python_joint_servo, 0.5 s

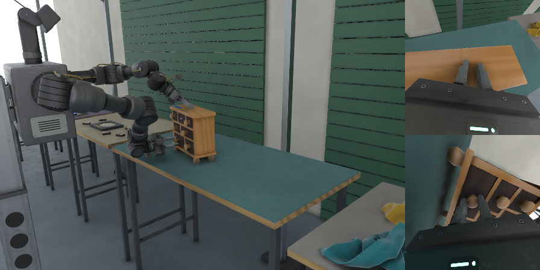R joints 73 -12 -130 71 -33 -95 -144, 645 26 75, 100 -9 1, 4 59 81, 26. L joints 88 9 -80 79 -56 -36 -61, 715 -34 257, 70 -33 -63, -43 -90 0, 20. Torso joints 784. Base. Camera -131 -1437 574, 52 81 -27, 83 -55 -3
right.servo_j([1.278, -0.203, -2.263, 1.237, -0.568, -1.662, -2.520])
right.gripper.move(0.026)
left.servo_j([1.537, 0.160, -1.405, 1.384, -0.979, -0.626, -1.057])
left.gripper.move(0.020)
torso.move(0.784)
base.move(0.000, 0.000, 0.000)

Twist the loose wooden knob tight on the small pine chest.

right.servo_j([1.277, -0.197, -2.258, 1.240, -0.535, -1.658, -2.456])
right.gripper.move(0.016)
left.servo_j([1.532, 0.156, -1.410, 1.367, -0.977, -0.613, -1.068])
base.move(0.000, 0.000, 0.001)
